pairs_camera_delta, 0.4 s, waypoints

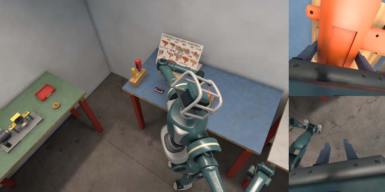R 635 496 1183, 12 59 80, 68 54 -50, 38. L 448 -33 1707, 12 59 80, -56 71 -43, 95. Base. Camera 1471, -12 -59 -80

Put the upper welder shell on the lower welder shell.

R: position x=+0 y=+0 z=+0 | L: position x=+0 y=+1 z=+1 grip=+13 | base forward=+0 left=+0 turn_left=+0.0
